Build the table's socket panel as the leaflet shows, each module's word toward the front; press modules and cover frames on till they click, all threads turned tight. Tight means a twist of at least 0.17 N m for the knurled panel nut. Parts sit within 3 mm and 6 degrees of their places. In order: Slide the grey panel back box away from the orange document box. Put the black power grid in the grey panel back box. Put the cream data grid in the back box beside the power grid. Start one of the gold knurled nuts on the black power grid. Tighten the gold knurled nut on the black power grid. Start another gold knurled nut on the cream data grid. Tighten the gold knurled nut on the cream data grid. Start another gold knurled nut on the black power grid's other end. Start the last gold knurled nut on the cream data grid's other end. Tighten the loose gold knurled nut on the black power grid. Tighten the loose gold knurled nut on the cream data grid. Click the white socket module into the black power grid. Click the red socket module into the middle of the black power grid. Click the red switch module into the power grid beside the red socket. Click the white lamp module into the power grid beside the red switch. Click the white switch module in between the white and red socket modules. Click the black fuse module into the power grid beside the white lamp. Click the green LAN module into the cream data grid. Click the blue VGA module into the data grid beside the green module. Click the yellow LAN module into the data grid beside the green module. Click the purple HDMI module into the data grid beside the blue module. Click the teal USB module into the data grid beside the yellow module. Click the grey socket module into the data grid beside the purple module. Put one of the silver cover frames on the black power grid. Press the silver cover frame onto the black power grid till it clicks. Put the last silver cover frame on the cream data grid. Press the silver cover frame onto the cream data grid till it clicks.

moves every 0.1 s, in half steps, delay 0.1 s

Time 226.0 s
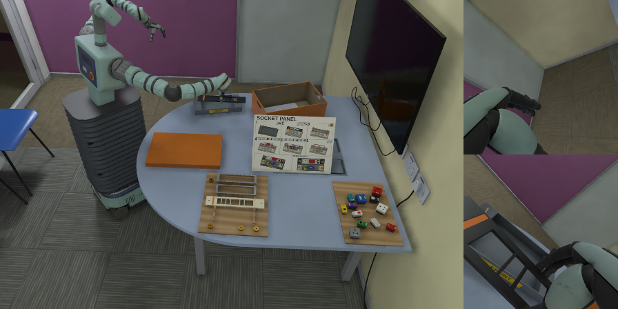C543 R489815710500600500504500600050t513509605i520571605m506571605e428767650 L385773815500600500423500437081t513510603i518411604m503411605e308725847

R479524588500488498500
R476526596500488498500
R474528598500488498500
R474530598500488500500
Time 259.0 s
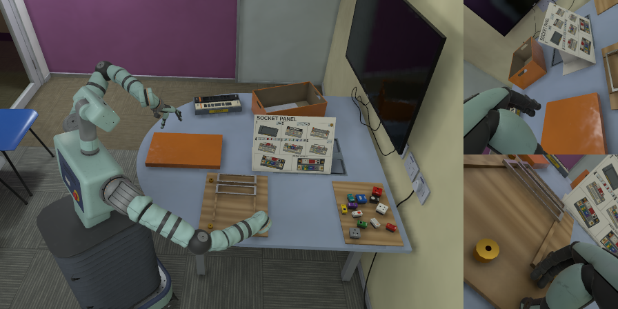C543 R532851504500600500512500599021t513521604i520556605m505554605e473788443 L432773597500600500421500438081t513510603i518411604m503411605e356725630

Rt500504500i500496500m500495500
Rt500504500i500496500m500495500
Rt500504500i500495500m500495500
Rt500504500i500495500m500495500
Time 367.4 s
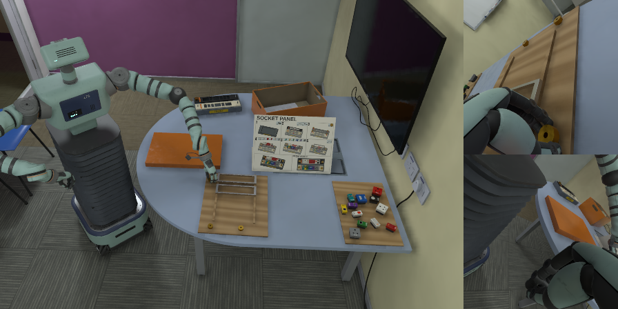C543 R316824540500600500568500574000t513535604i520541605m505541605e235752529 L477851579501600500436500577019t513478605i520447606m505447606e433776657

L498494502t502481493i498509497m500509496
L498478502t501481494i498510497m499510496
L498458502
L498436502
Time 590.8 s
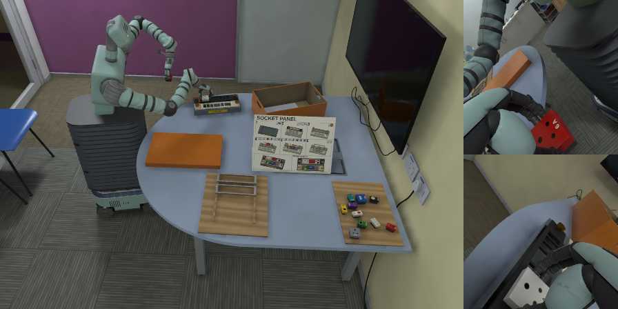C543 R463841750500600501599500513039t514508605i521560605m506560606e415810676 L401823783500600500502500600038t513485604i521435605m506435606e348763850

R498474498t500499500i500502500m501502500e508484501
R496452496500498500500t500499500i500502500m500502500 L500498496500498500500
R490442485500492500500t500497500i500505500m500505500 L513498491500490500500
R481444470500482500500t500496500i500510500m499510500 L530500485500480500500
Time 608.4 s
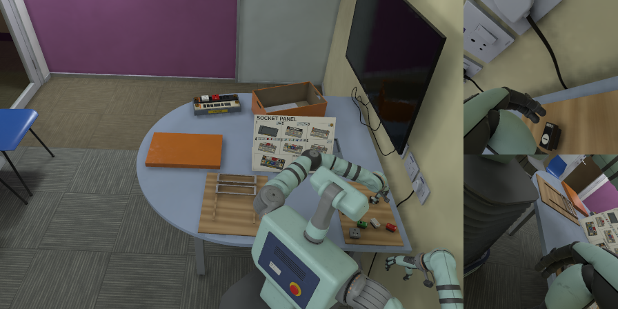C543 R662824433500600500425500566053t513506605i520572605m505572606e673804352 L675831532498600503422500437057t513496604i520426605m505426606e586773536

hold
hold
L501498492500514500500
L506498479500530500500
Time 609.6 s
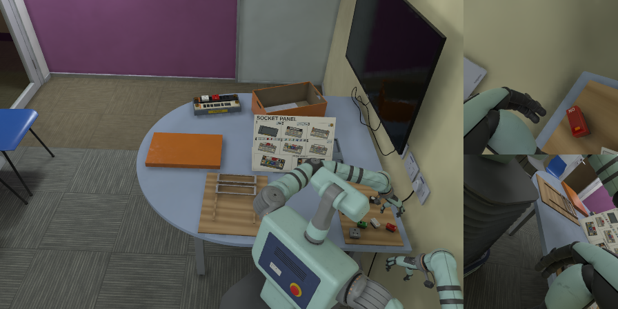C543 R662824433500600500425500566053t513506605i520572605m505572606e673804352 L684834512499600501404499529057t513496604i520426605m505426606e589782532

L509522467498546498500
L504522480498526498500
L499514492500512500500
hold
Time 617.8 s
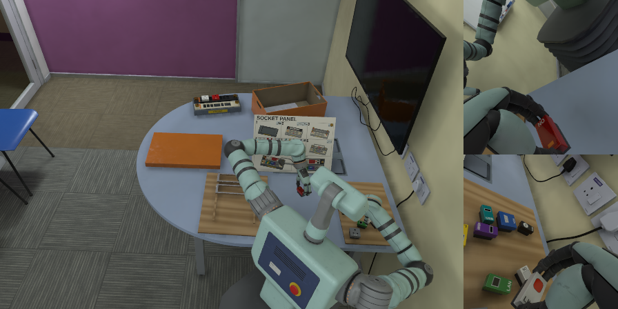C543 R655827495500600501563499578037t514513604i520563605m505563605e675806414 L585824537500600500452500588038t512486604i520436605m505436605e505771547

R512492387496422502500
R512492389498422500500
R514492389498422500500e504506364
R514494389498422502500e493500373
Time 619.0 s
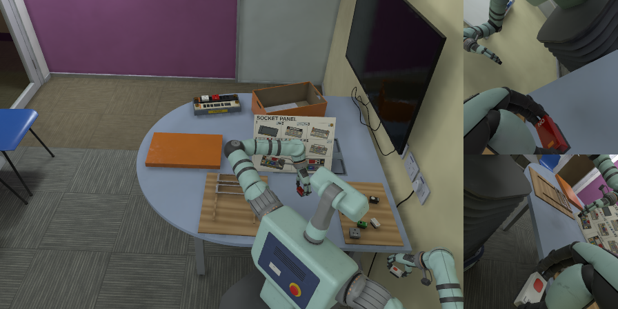C543 R662823435501600500428500569037t513513604i520564605m505563605e674801352 L585824537500600500452500588038t512486604i520436605m505436605e505771547

hold
R500496498 Lt505463486m499519494
hold
hold
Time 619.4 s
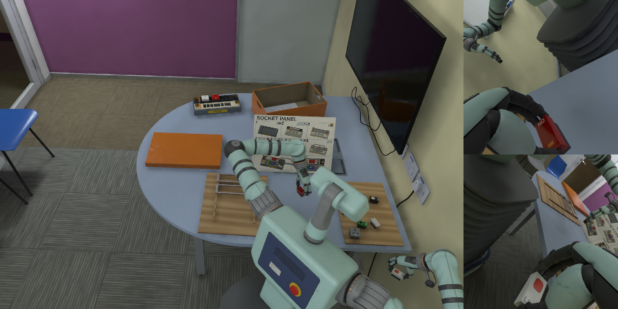C543 R662823433500600500425500566037t513513604i520563605m505563605e674800351 L585824537500600500452500588038t512486604i520436605m505436605e505771547

R498498498
hold
R498500500 L496498500
hold
hold
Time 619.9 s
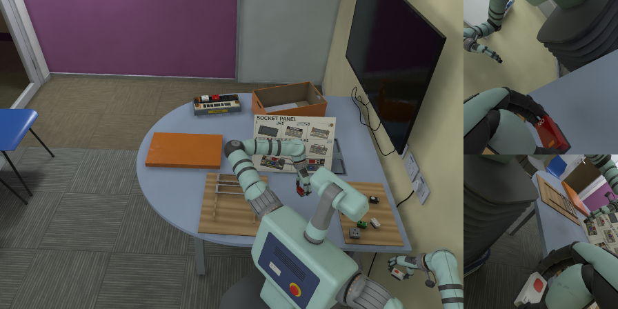C543 R662823433500600500425500566037t513513604i520563605m505563605e674800351 L584824538500600500452500588038t513486604i520436605m505436605e505770546

hold
B499501500
B495503499
B491506498
B486509496
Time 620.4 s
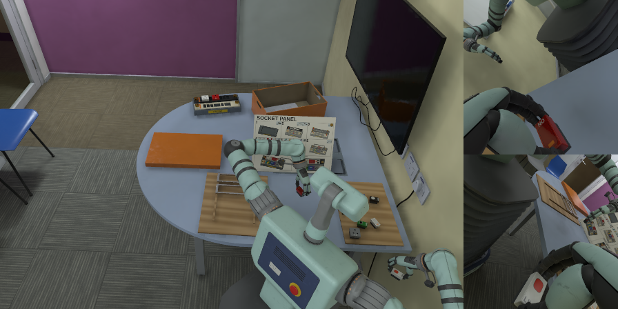C543 R661824433500600500425500566037t513513604i520563605m505563605e671800351 L584824537500600500452500588038t513486604i520436605m505436605e503770546

L494496499 B480512495
B475516495
B472519494
R496496500 B468521492
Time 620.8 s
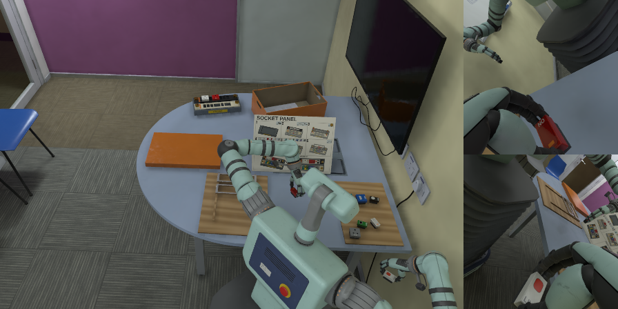C543 R652824430500600500426500567037t513513604i520563605m505563605e662800348 L576824536500600500453500588038t513486604i520436605m505436605e496770546

B463524491
B459527491
B455529490
B452531489
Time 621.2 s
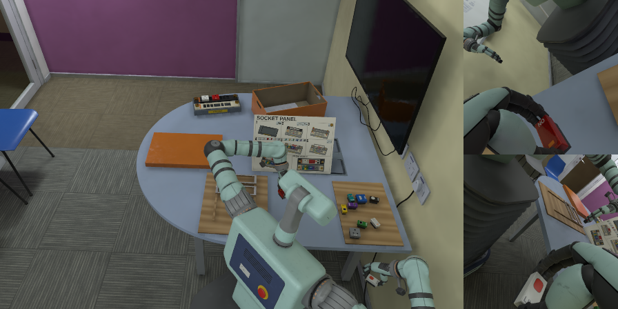C543 R633824426500600500427500569037t513513604i520563605m505563605e641800344 L560824533500600500455500590038t513486604i520436605m505436605e480770546

B449534488
B447535488
B444536487
B442538487
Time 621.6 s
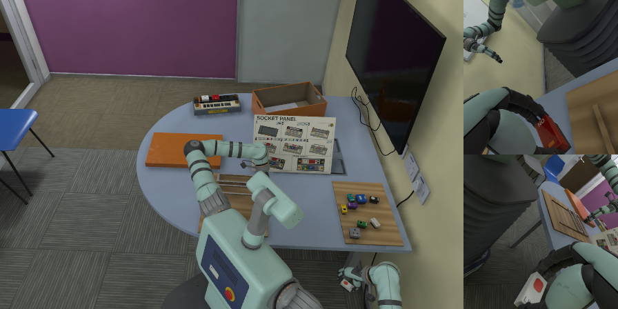C543 R607824421500600500430500571037t513513604i520563605m505563605e612800338 L537824531500600500459500591038t513486604i520436605m505436605e459770546

B441539487
B440540486
Lt503463486 B440540486
B440540486
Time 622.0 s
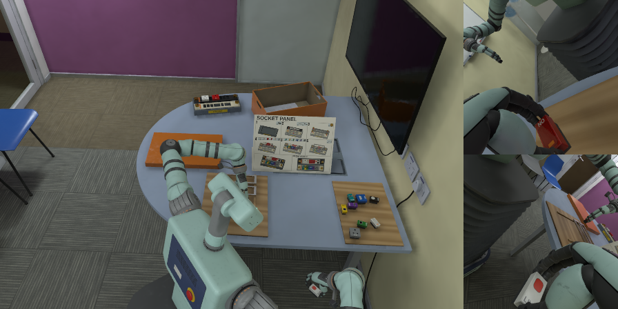C543 R576823416500600500433500574037t513513604i520563605m505563605e578800333 L511824528500600500462500593038t513486604i520436605m505436605e433770547

B439540486
B440539486
B441539486
B442538487
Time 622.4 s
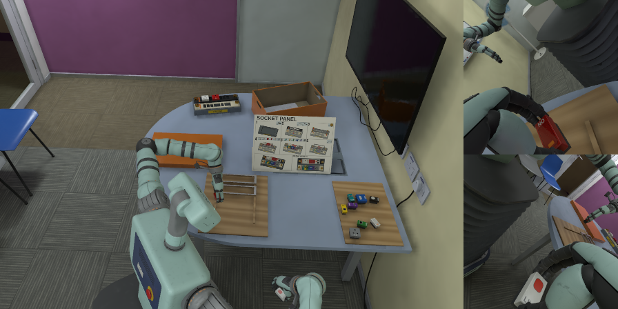C543 R544823412500600500436500577037t513513604i520563605m505563605e543800329 L484824527500600500466500594038t513486604i520436605m505436605e407771549

B444537487
B447535488
B449534488
B452532489
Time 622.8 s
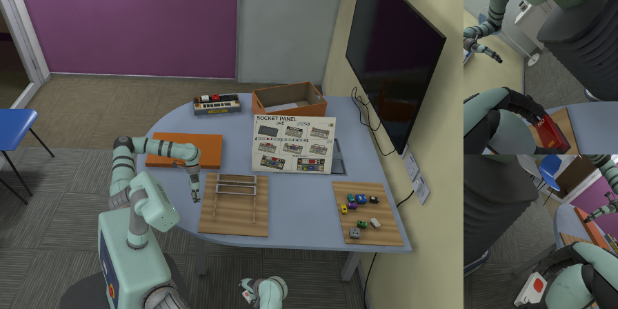C543 R514823410500600500439500579037t513513604i520563605m505563605e510800327 L459824527500600500470500595038t513486604i520436605m505436605e383771552

B455529490
B458527491
B462525491
B466522492
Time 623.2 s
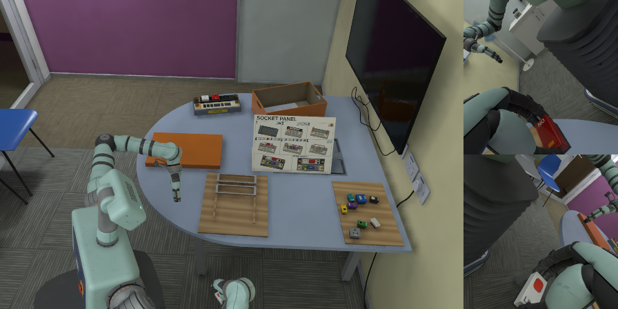C543 R488823409500600500442500581037t513513604i520563605m505563605e477800326 L436824528500600500474500596038t513486604i520436605m505436605e360771556

B471519493
B475516494
B479513495
B485510497
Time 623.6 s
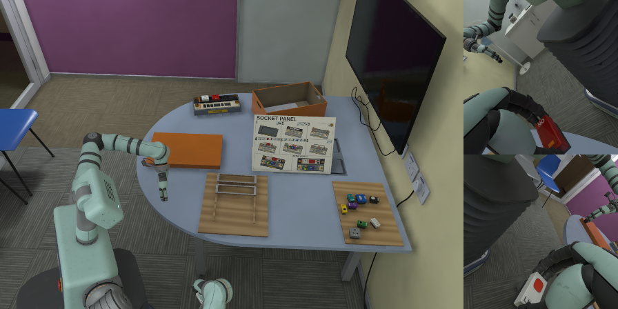C543 R474823409500600500444500583037t513513604i520563605m505563605e465800326 L425824529500600500475500597038t513486604i520436605m505436605e351771558

B490507498
B494504499
B498502499
B500504499
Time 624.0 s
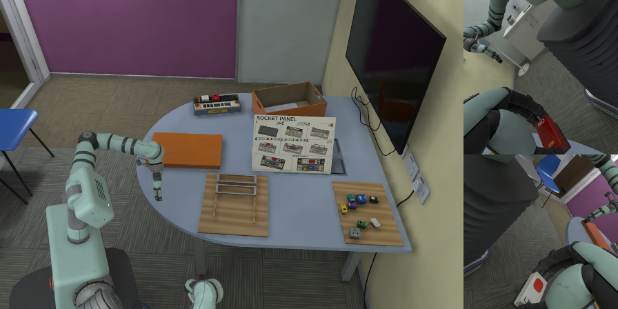C543 R468823409500600500444500583037t513513604i520563605m505563605e458800326 L420824530500600500476500597038t513486604i520436605m505436605e346771559

B499510498
B497516497
B496521496
Lt502463486i497520494 B495526495
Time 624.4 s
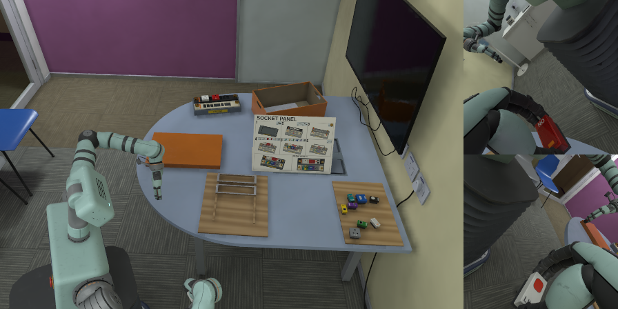C543 R466824412500600500445500583037t513513604i520563605m505563605e454800331 L418824533500600500477500597038t513486604i520436605m505436605e343770564

B495531494
Lm500518495 B494536494
B493541493
B492545492
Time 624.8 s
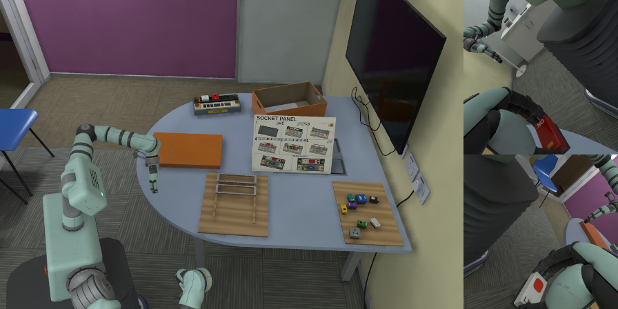C543 R457824422500600500446500584037t513513604i520563605m505563605e443800342 L412824544500600500479500598038t511486604i518436605m505436606e337771578

B491549491
B490554490
B490557489
B490560489
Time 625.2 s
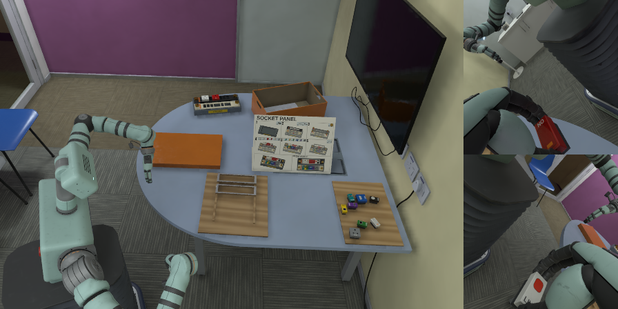C543 R444824438500600500449500586037t513513604i520563605m505563605e427800359 L403823561500600500482500598038t511486604i519436605m505435606e329770598

B489563489
B489565488
Lt505463487m500519494 B489567487
B488570487
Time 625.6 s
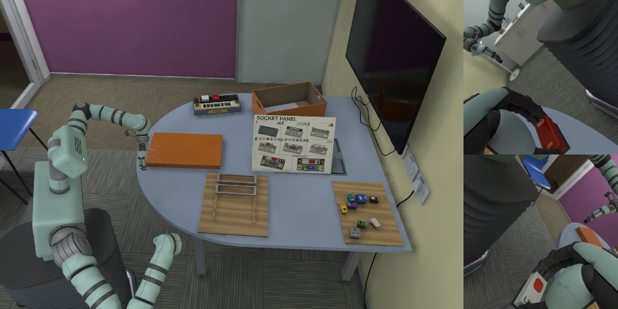C543 R429823459500600500452500588037t513513604i520563605m505563605e409800381 L392824584500600500485500599038t511486604i519436605m505435606e320770623

B487571487
B488571487
B488572487
B487573487
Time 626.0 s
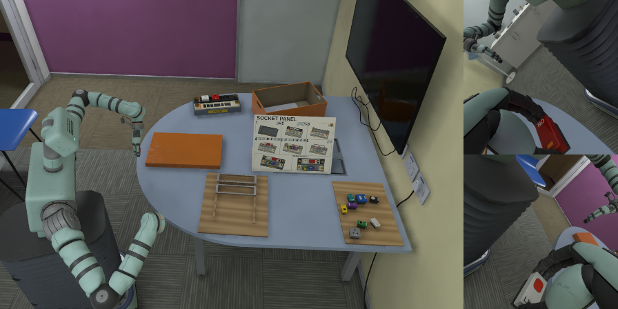C543 R415823480500600500455500589037t513513604i520563605m505563605e395800399 L382824606500600500489500599038t511486604i519436605m506436606e312771644

Rt501537487i499482496 B487573487
Lt506463486i499519495 B488571487
B488570487
B488568487
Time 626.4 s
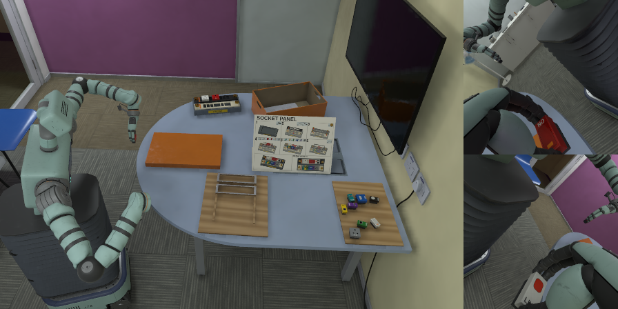C543 R400823505500600500459500591037t511513604i520563605m506563605e376800425 L372824632500600500493500600038t511486604i519436605m506436606e304771673

Rt505537487m499480492 B489567488
B489564488
B489562489
B490559489
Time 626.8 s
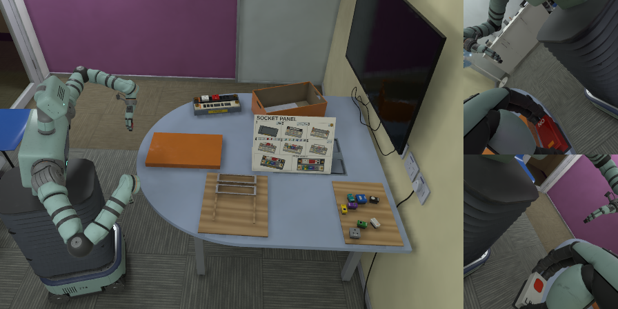C543 R386823528500600500462500593037t511513604i521563605m506564605e360800449 L364824656500600500496500600038t513486604i520436605m506436606e297771700

B491555490
B491551491
B491547491
B492543492
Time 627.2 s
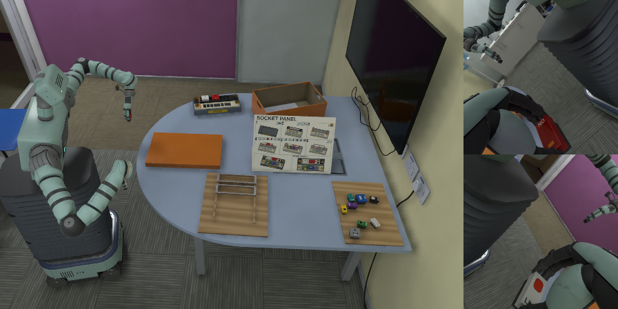C543 R376823548500600499465500594037t511513604i521563605m506564605e347800470 L357824677500600500499500600038t513486604i520436605m506436606e292771723

B493539493
Rt506537487 B494535494
B495529495
B496524495
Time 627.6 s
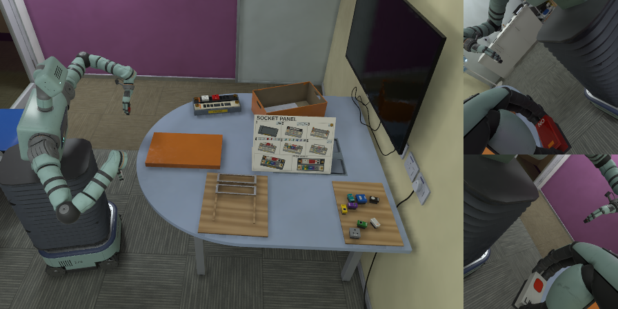C543 R369823563500600500467500594037t512513604i521563605m506563605e338800485 L353824692500600500502500600038t513486604i520436605m506436606e289771739

B497519496
B497514497
B498508499
hold
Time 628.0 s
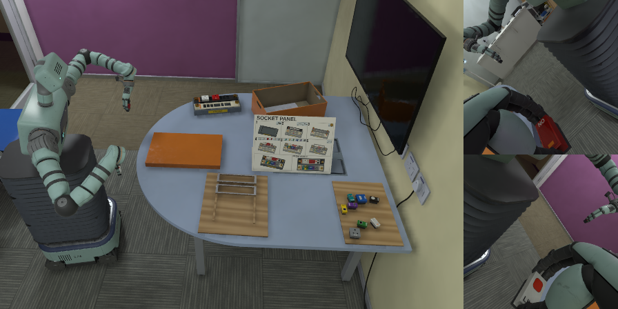C543 R365823570500600500468500595037t514513604i521563605m506563605e333800494 L351824700500600500503500600038t513486604i520436605m506436606e287771748

B502503499
B505508498
B508513497
B511519495
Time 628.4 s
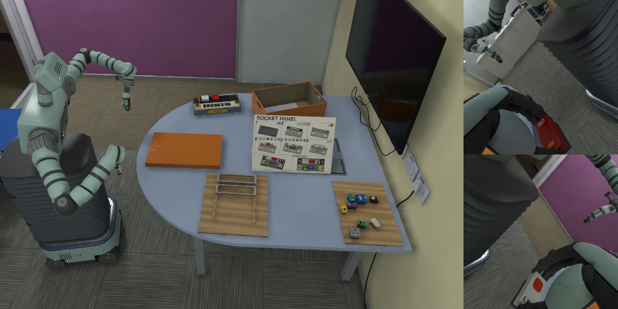C543 R366824571500600500469500595037t514513604i521563605m506563605e334800497 L352823701500600501503499600038t513486604i520436605m506436606e289771751

B513524494
B516529493
B519534492
B521538491
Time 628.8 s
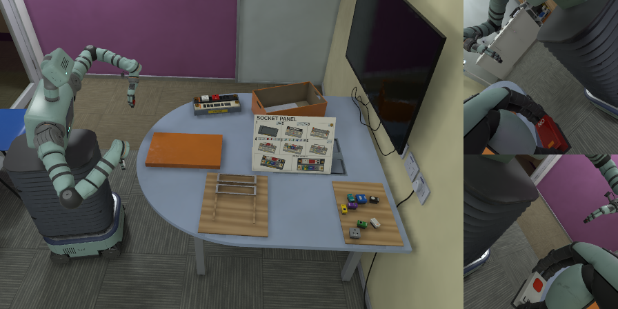C543 R369823581500600500470500596037t514513604i521563605m506563605e336800505 L358823710500600500505500600038t513486604i520436605m506436606e295771760

B524543490
B526547489
B528550488
B530553488
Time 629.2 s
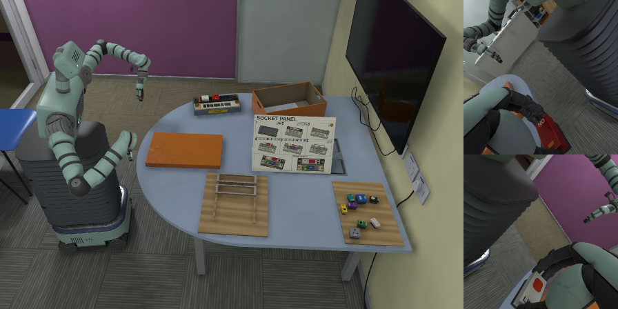C543 R377824600500600500474500596037t514513604i521563605m506563605e342800528 L370824730500600500509500600038t513486604i520436605m506436606e311771784

B532556487
B533558486
B534560486
B534561486
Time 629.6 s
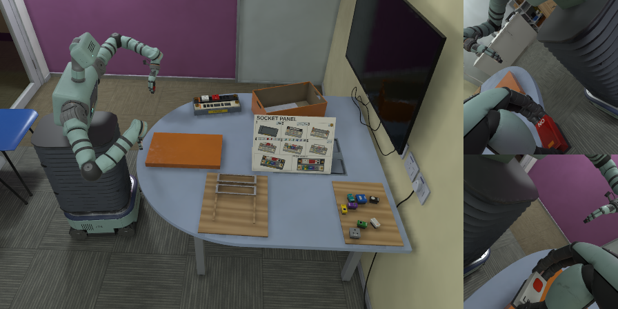C543 R386824619500600500477500597037t514513604i521563605m506563605e347800546 L383824749500600500512500599038t513486604i520436605m506436606e324771803

B535562485
B536563485
B535563485
Lt506463486m498519493 B535563485
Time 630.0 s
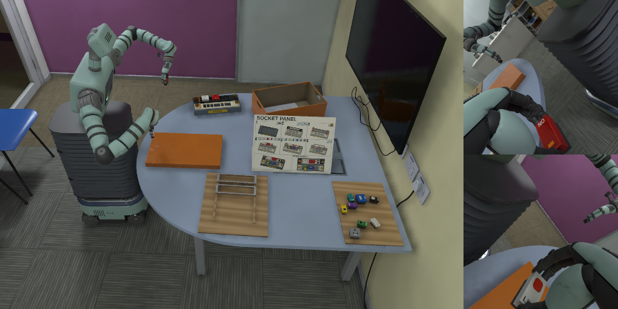C543 R397823643500600500482500598037t514513604i521563605m506563605e356800571 L401824773500600500517500599038t513486604i520436605m506436606e344771829

B535562485
B534560486
B533558487
Lt502462486m500517494 B532556487
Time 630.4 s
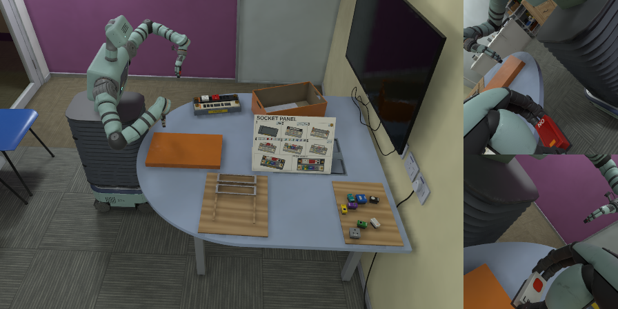C543 R412823669500600500487500599037t514513604i521563605m506563605e368800602 L422824799500600500521500598037t516487604i519436605m505437605e370771860

B530553487
B528550488
Lt500462486 B526547489
B524543490
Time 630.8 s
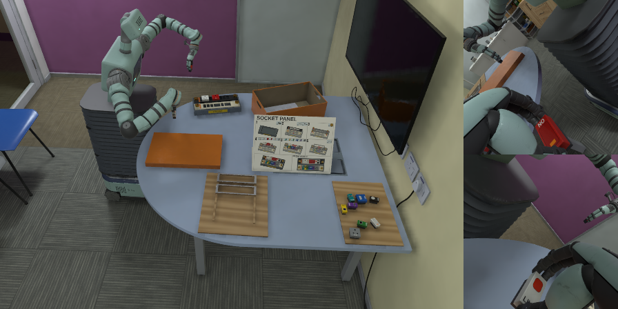C543 R422823686500600500490500599037t514513604i521563605m506563605e374800618 L437824815500600500525500597037t516486604i519436605m505437605e384770876

B522539491
B519535492
B516530493
B514524494
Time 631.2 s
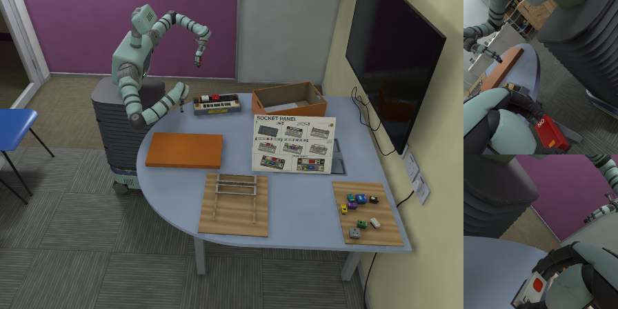C543 R432823701499600500493500600037t514513604i521563605m506563605e383800636 L451824830500600500528500596038t514486604i519436605m505437605e402770894

B511519495
B508514496
B505509498
hold
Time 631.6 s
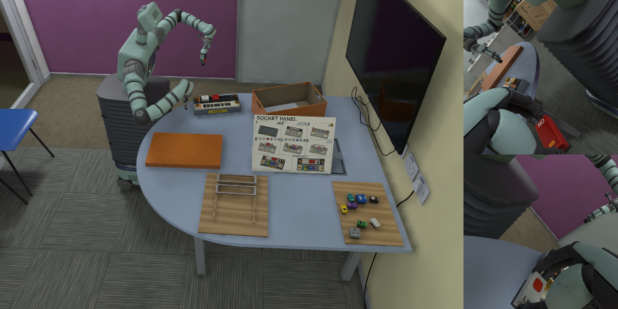C543 R436823707499600500494500600037t514513604i521563605m506563605e385800641 L456824835500600500529500596038t514486604i519436605m505436605e407770898

Lt501463486i499519495
hold
hold
hold
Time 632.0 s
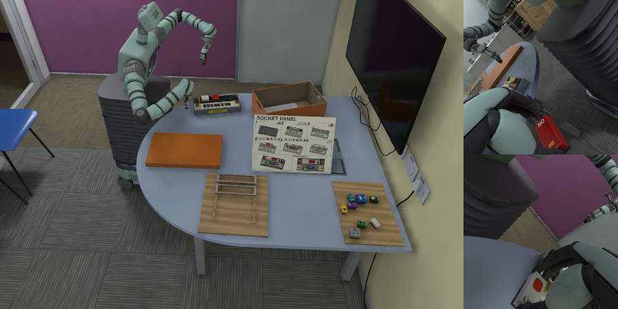C543 R436823707500600500494500600037t514513604i521563605m506563605e386800642 L457823836500600500529500596038t512486604i520436605m506436605e408770899

hold
hold
hold
L504498480500496500500
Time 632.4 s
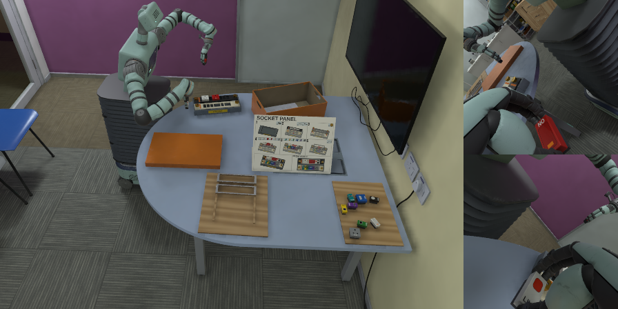C543 R437823708500600500494500600037t514513604i521563605m506563605e386800642 L457824836500600500529500596038t511486604i520436605m506436605e408770899

L514500457500494500500
L523502432500490502500
L529504415500486502500
L532504407500484500500
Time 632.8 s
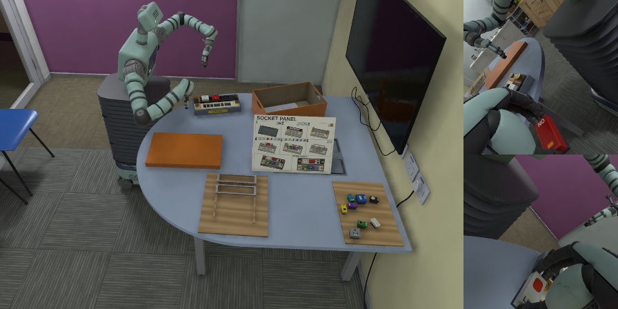C543 R437823707500600500494500600037t514513604i521563605m506563605e386800642 L460824827499600500525500597038t511486604i520436605m506436605e414777896

L534502403498484500500
L535502399498484500500
L535504399498484500500t505463486m499519494
L534504401498484500500
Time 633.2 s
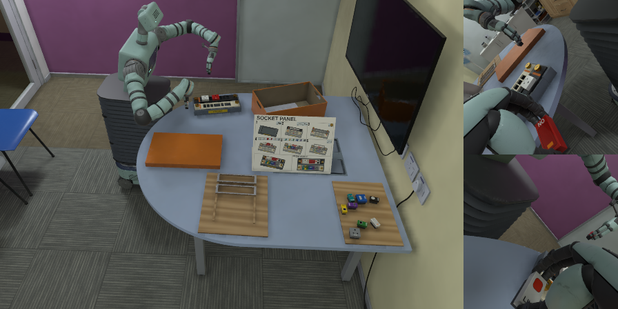C543 R437823707500600500494500600037t514513604i521563605m506563605e386800642 L469826803497600500512500599038t511486604i520436605m506436605e433787882

L534504401500484502500
L534504401500484502500
L534504401498484500500
L534504401498482498500
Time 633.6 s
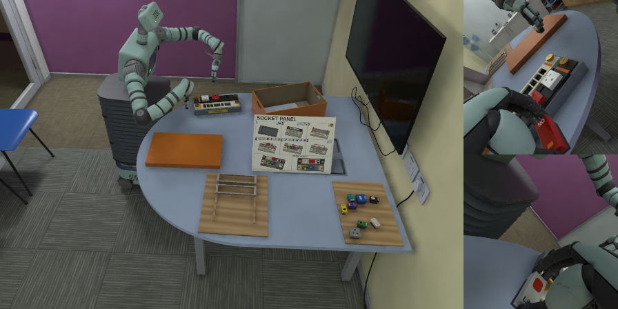C543 R437824707500600500494500600037t514513604i521563605m506563605e386800642 L477828781495600500500500600038t511486604i520436605m506436606e445791865

L534504403500482500500t506463486
L532506409500484500500
L529508419498486500500
L520514440498490498500
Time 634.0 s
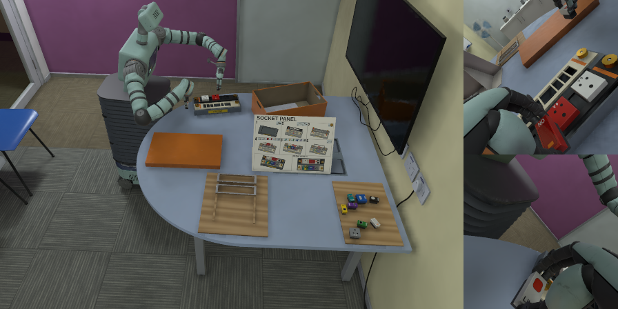C543 R437824707500600500494500600037t514513604i521563605m506563605e386800642 L485830761494600500488499599038t513486604i520436605m506436606e453792846

L512516463498494498500
L506510484498496498500
hold
hold
